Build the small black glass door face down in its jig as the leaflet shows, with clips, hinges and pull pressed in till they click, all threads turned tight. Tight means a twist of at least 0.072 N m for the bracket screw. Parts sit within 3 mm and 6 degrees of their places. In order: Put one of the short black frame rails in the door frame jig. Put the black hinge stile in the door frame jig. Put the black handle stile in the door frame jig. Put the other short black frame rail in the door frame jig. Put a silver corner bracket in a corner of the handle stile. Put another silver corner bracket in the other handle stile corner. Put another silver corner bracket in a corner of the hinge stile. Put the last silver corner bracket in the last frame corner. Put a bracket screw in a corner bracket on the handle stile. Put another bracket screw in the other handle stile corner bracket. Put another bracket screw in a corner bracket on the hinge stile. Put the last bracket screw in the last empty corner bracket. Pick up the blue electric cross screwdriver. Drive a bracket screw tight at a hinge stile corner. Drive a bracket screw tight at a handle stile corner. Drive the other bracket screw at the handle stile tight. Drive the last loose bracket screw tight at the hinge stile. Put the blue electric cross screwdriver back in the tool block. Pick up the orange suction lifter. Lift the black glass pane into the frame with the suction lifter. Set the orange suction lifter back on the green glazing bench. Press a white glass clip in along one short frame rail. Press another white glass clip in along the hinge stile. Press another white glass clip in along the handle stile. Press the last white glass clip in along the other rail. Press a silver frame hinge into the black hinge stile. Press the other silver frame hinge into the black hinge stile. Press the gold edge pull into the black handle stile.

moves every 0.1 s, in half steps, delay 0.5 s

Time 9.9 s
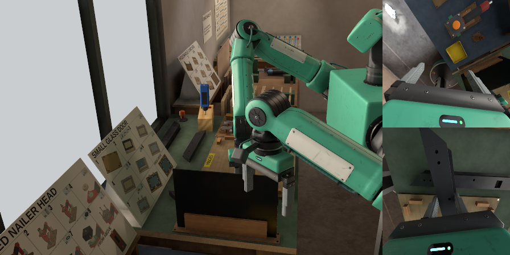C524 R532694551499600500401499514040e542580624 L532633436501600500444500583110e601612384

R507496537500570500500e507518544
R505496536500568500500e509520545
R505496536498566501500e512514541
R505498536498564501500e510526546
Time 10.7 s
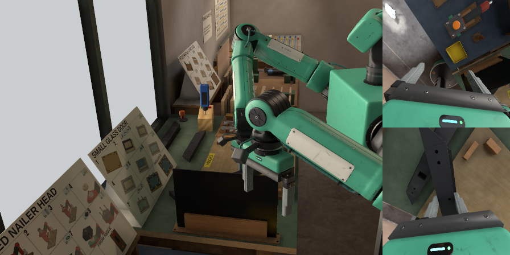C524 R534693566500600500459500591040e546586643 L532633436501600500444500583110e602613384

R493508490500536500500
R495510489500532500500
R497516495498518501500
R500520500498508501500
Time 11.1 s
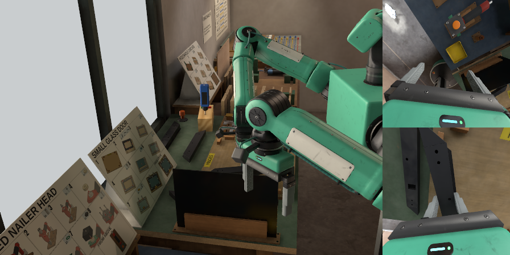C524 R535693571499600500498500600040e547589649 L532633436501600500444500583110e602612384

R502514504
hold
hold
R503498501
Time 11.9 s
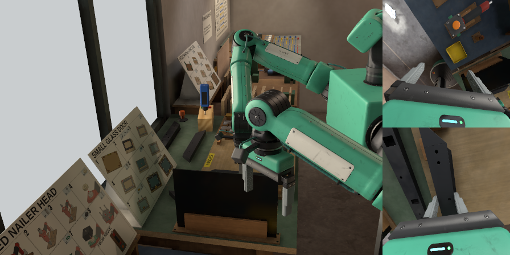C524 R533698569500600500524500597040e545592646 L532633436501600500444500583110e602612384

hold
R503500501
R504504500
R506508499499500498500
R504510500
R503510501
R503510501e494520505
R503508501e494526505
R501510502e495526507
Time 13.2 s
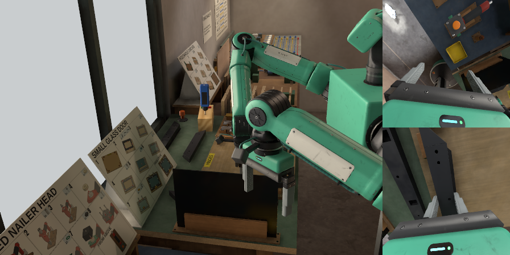C524 R534702568501600500523500597040e543596646 L532633436501600500444500583110e602612384

R501510502
R503508501
R503502501
R501498502
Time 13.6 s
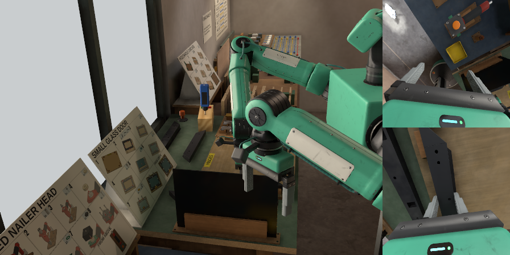C524 R534705568501600500524500597040e542599646 L532633436501600500444500583110e602612384

hold
R503498501
hold
hold
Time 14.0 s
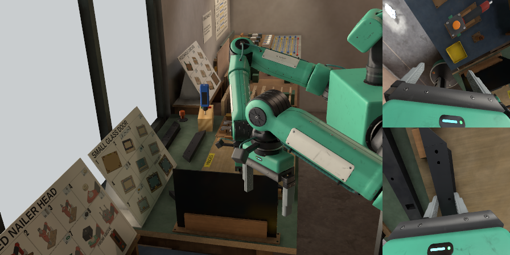C524 R534706568501600500524500597040e542600646 L532633436501600500444500583110e602612384

hold
R501498502500500500514
hold
hold
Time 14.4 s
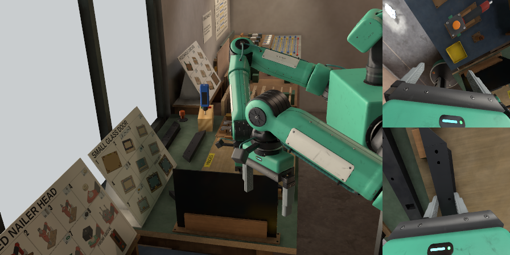C524 R534706568501600500524500597040e542600646 L532633436501600500444500583110e602612384

hold
hold
R504486503
R504462503
R498448496
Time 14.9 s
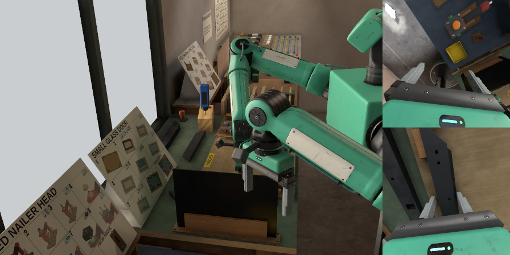C524 R533706568501600500524500597054e542600646 L532633436501600500444500583110e602612384

R490448489
R477454476
R460458462
R444466448
R433474435e474498435
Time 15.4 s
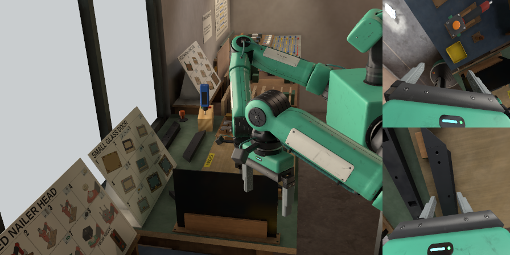C524 R533700568500600500524500597054e543597648 L532633436501600500444500583110e602612384

R434484437
R443494446
R460508462
R475520477
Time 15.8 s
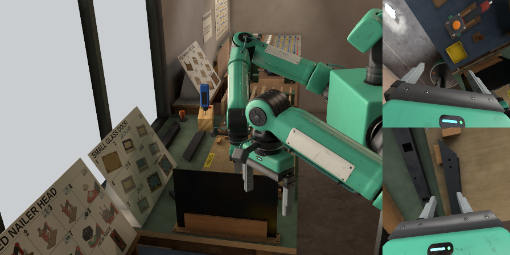C524 R525691560501600500524500597054e542594642 L532633436501600500444500583110e602612384

R487526488
R496532497
R501526502
hold
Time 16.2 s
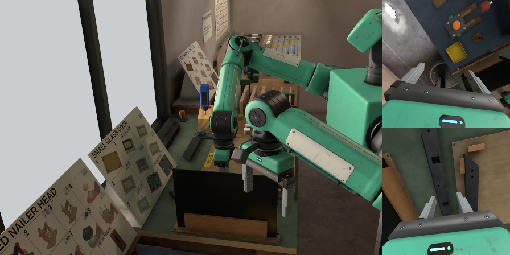C524 R513690549501600500524500597054e537596630 L532633436501600500444500583110e602612384

hold
R503498501
hold
hold
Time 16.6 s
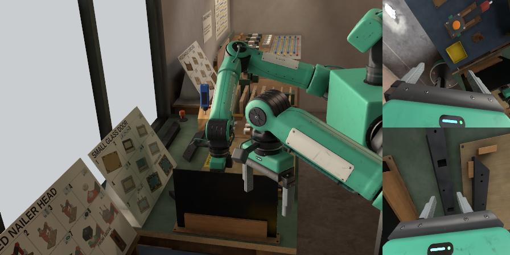C524 R511696547501600500524500597054e535600627 L532633436501600500444500583110e602612384

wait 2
R501520502
R501540502
R501546502
R499538503
R501532502
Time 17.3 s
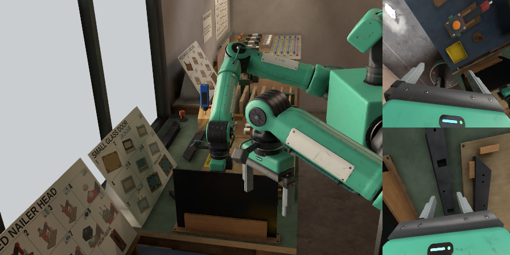C524 R511697547500600500524500597054e535600627 L532633436501600500444500583110e602612384

R501526502
R504516503
hold
hold
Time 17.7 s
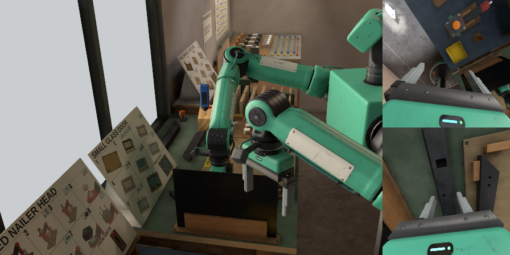C524 R511705547501600500524500597054e533605626 L532633436501600500444500583110e602612384

R501498502500500500460
R501498502500500500460
R501498502500500500460
hold
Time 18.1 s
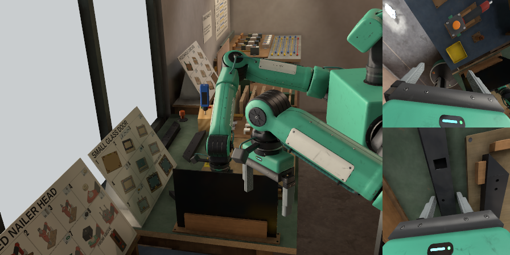C524 R511709547501600500524500597054e532607625 L532633436501600500444500583110e602612384

hold
hold
R503474501500498500500
R502450504500496500500
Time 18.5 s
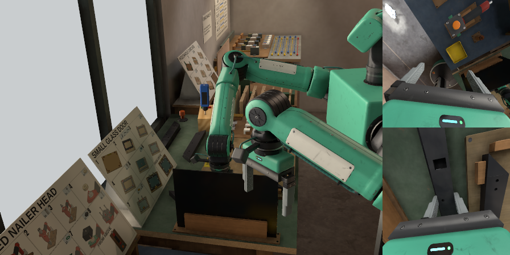C524 R511709547501600500524500597040e532607625 L532633436501600500444500583110e602612384

R501440511500486500500
R504446525500474500500e514474527
R503454546500464500500e519474542
R504462565500456500500
R503470590500448500500
R502478609500440500500
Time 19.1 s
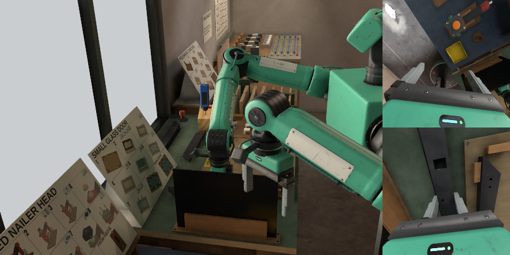C524 R511702548501600500519500598040e534603627 L532633436501600500444500583110e602612384

R503486620500434500500
R505490623501432502500e555508600
R505490623503432501500e560510595
R504490622502432499500e564512591
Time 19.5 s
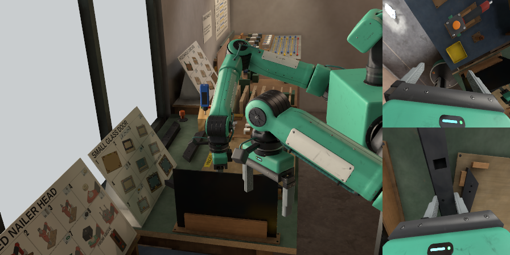C524 R511694561500600500487500599040e539599640 L532633436501600500444500583110e601612384

R504490622502432499500e569516586
R504492619500434500500e571518578
R504498606500442500500e564520564
R502506589502450499500e552518550
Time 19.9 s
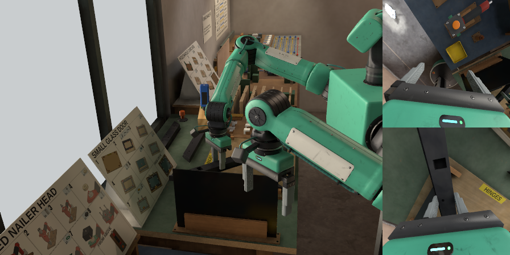C524 R511692583499600500447500585040e548600658 L532633436501600500444500583110e602613384

R500516563502460499500
R500526540500472500500
R501532520500482500500
R501532506
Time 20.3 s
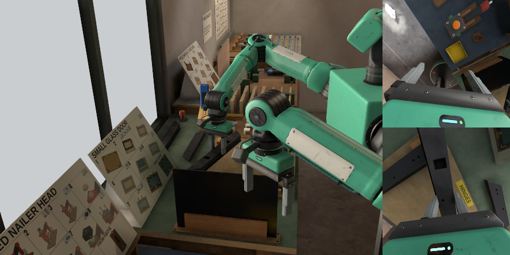C524 R512690608500600500414500550040e563603676 L532633436501600500444500583110e602612384

R503520501
R502504499501498502500
R502496499
R502496499500500500500
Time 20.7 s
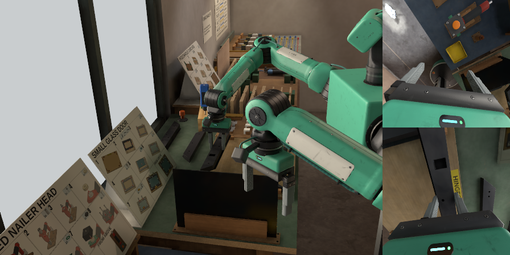C524 R512696620500600500403500525040e572609685 L532633436501600500444500583110e601613384

hold
hold
hold
hold
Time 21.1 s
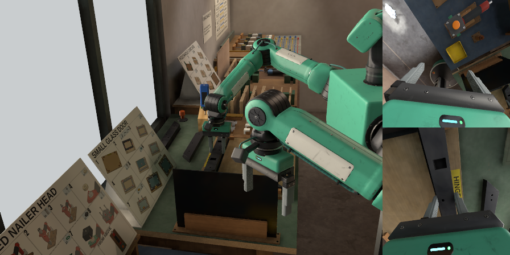C524 R512698620500600500403500523040e571610684 L532633436501600500444500583110e602613384

hold
R502498499
hold
hold
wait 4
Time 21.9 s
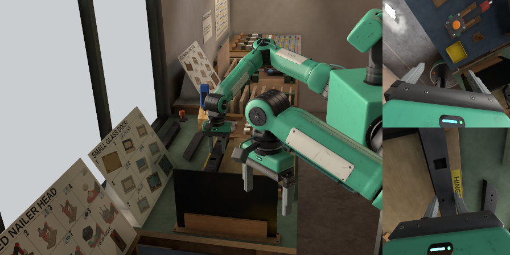C524 R512699620500600500403500524040e571610684 L532633436501600500444500583110e602613384

R504500500
R505504502
R506508504
R505508502e500520504
R504510500
R503510501
R501510502
R503508501
R503508501
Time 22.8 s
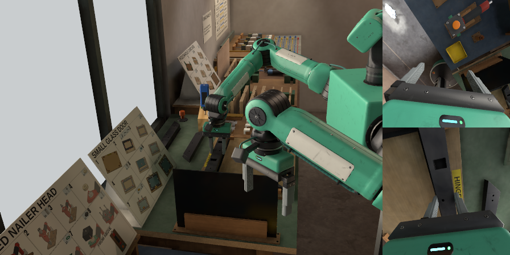C524 R513700620500600500403500524040e571611685 L532633436501600500444500583110e602612384

R503510501
R500510500499500498500
R500510500
R500508500
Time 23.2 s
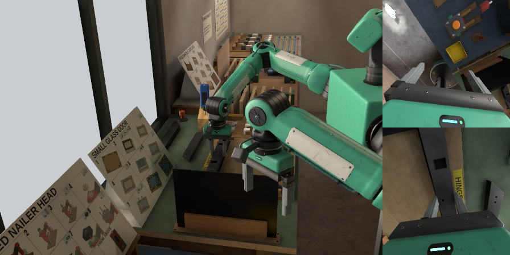C524 R513703620500600500403500524040e570613685 L532633436501600500444500583110e602612384

R503508501
hold
hold
R503502501500500500500
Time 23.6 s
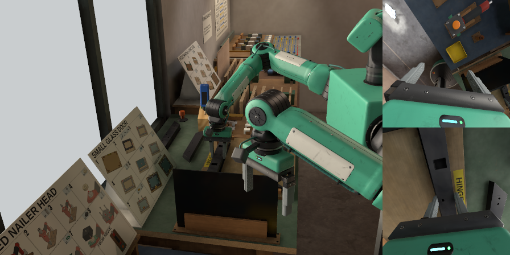C524 R513705620501600500403501524040e570614684 L532633436501600500444500583110e602612384

hold
hold
R503498501
hold
